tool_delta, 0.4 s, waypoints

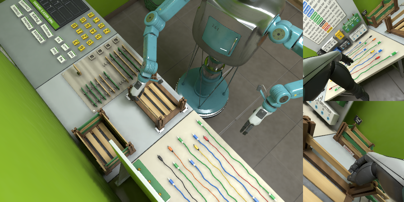R -72 1388 593, -1 100 -4, -72 -4 -69, 1, tips 15 38 125, 24 55 125, 6 54 126. L 494 1257 400, 0 100 0, 64 0 77, 96, tips 15 12 123, 21 -106 124, 4 -106 125. Base. Camera 1476, 0 92 38, 100 0 0

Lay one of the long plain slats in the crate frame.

R499499542499499500499t500512496i498494498m500495498
